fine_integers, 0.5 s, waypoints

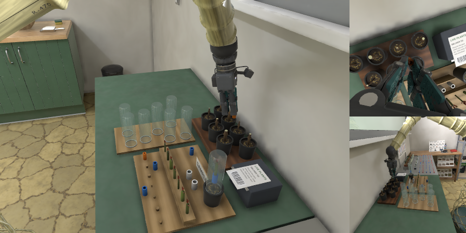R 839 -464 190, 7 -20 -98, -95 -30 0, 12. Base. Camera 133 -760 644, 66 51 -55, 62 -79 1
83879,-46366,18982,24282,-17765,2601,1157,0,0,0

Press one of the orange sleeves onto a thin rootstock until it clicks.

87869,-47595,18849,24941,-16931,2653,0,11,0,-1
